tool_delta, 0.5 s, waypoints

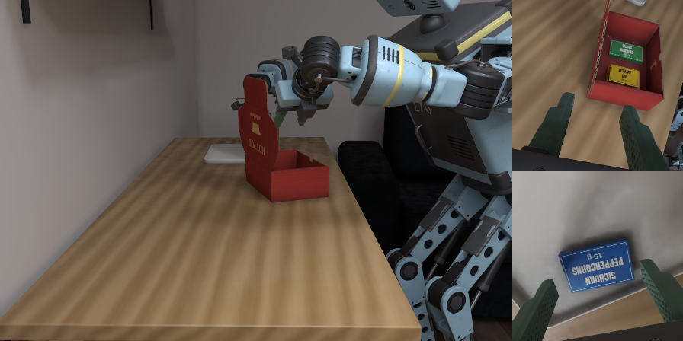R 3 362 1810, 1 100 1, 26 -1 97, 80. L 73 179 1179, -23 64 73, 95 -1 30, 45. Base. Camera 404, 0 24 97, 100 1 0

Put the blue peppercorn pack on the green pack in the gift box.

R502499526500501499500 L500500500 B500500500
